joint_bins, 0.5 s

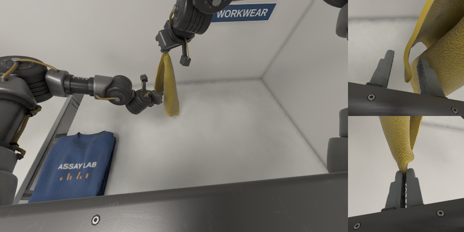R joints 121 15 -103 105 -59 -13 153, 615 -19 1198, 64 30 -71, -46 89 -5, 4. L joints 87 21 -110 109 -32 -57 132, 615 39 969, 77 -30 -56, -36 -93 1, 37. Torso joints 768. Base. Head -5 55. Camera 122 -6 1453, 57 -5 -82, -9 -100 0

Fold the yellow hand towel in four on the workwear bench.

128 128 128 128 128 128 128 0 128 128 128 128 128 128 128 86 128 128 128 128 128 128
